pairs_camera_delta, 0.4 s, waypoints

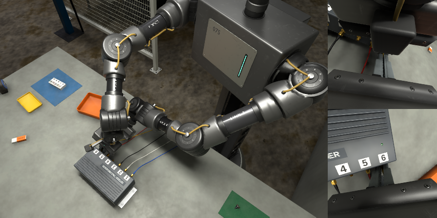R -259 172 971, -38 49 79, -74 -67 6, 8. L -241 153 984, -64 76 4, -75 -64 14, 1. Base. Camera 1786, 0 -59 -81

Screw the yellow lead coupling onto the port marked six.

R: position x=-2 y=-1 z=+0 rotation rx=-11.1 ry=+10.9 rz=-7.8 grip=-8 | L: position x=-1 y=+0 z=+1 rotation rx=+0.0 ry=-0.3 rz=-0.4 grip=-1 | base forward=+0 left=+0 turn_left=+0.0
